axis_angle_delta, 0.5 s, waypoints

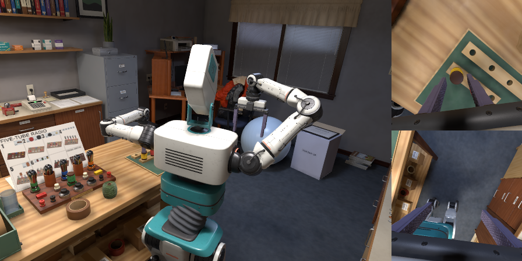R 340 -150 406, 0 0 -100, 0 -100 0, 128. L 409 540 104, 0 0 -100, 85 53 0, 53. Base. Camera -876 -411 884, 85 38 -37, 43 -90 5

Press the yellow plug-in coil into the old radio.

left position: 0.0 -0.1 -4.4
base: 0.0 0.0 0.0
